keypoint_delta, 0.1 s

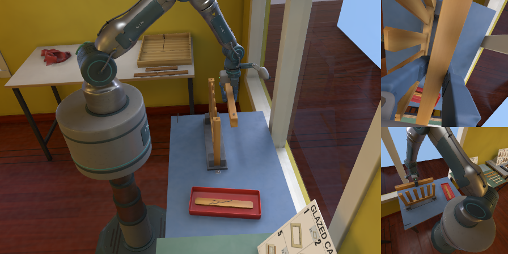R 156 842 1221, 3 100 2, 100 -3 0, 29. Camera 1119, -4 64 77, 100 6 0

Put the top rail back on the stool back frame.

R472447500531500501472501501
